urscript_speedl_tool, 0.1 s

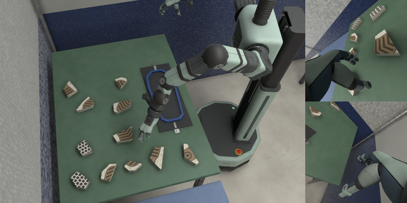R 103 966 1281, 1 100 0, -100 1 7, 81, tips 13 -10 103, 18 89 104, 3 90 105, -11 90 102. L -26 1107 613, 1 100 -1, 57 0 82, 60, tips 13 -3 105, 20 -75 105, 5 -76 105, -8 -34 55. Base. Camera 1178, 0 81 58, 100 0 0

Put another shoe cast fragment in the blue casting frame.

speedl(in_tool([0.000, 0.000, 0.000, 0.00, 0.00, 0.00]), a=5) # right
rq_move(0) # right
set_thumb([0.000, 0.000, 0.000]) # right
set_index([0.000, 0.000, 0.000]) # right
set_middle([0.000, 0.000, 0.000]) # right
set_ring([0.000, 0.000, 0.000]) # right
speedl(in_tool([-0.059, -0.236, 0.001, 0.03, 0.00, -0.28]), a=5) # left
rq_move(66) # left
set_thumb([0.000, 0.000, 0.000]) # left
set_index([0.000, 0.000, 0.000]) # left
set_middle([0.000, 0.000, 0.000]) # left
set_ring([0.000, 0.000, 0.000]) # left
set_base([0.000, 0.000, 0.00])
